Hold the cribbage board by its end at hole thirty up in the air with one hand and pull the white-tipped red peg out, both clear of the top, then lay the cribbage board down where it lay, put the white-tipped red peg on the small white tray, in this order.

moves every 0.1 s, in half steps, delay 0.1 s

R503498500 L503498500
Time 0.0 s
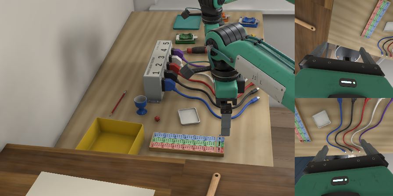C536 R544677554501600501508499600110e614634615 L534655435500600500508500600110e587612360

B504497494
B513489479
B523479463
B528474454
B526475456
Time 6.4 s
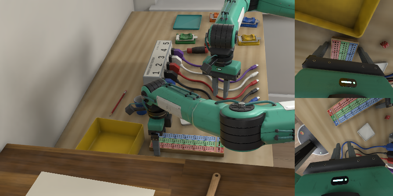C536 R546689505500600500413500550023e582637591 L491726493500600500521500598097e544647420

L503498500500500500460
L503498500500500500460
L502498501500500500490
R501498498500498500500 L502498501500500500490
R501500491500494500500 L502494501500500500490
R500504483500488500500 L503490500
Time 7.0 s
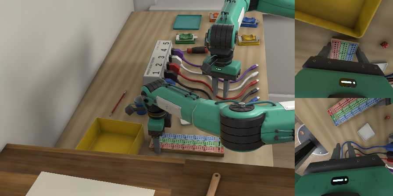C536 R545689504500600500412500548023e581637591 L491726493499600500521500598080e544647420

R497510466500480500500 L503478500500498500500e500488503
R495512452500472500500 L503466500500496497500e501482506
R495514445499466502500 L503454500500490497500e500480507
R493516444499464502500 L503448500500484497500e501478506
R494514447502466501500 L502444501498484499500
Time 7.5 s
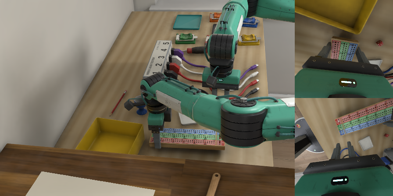C536 R543693492500600499403500523023e577640579 L491717493500600500513500599080e544641419

R496514451502468501500e487504449 L502450501498484499500
R496510463499476502500 L502460501501486498500
R497506476499484502500 L503474500501492498500
L503486502
R502500497
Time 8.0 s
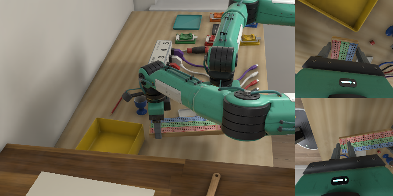C536 R542696483500600500400500503023e575641571 L491709493500600500503500600080e545637419

hold
L503496500
hold
L503496500500498497500
hold
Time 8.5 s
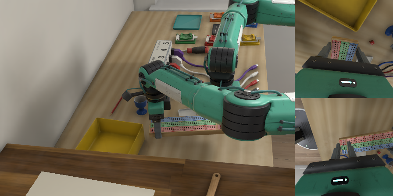C536 R542696482500600500400500503023e575641571 L491709493500600500503500600080e545637419

hold
hold
hold
L503496502
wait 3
R503502502
R505510503500498497500
